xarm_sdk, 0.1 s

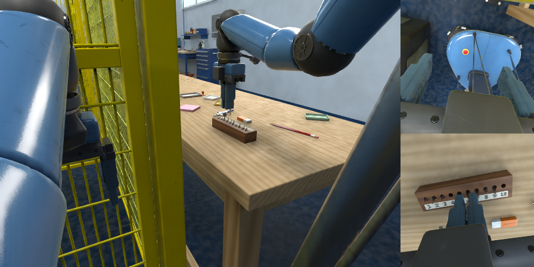R 610 -267 94, 1 0 -100, 100 0 1, 7. L 348 176 65, 0 0 -100, 0 -100 0, 94. Camera 19 154 273, 82 -45 -35, -48 -87 -1
right.set_servo_cartesian([610.4, -267.0, 94.3, 179.6, 0.0, 90.3])
right.set_gripper_position(60)
left.set_servo_cartesian([347.9, 175.5, 65.2, -180.0, 0.0, -0.1])
left.set_gripper_position(850)

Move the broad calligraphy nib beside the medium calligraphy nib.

right.set_servo_cartesian([585.1, -266.6, 90.9, 180.1, 0.0, 90.4])
right.set_gripper_position(67)
left.set_servo_cartesian([348.1, 175.6, 65.1, -180.0, 0.0, 0.0])
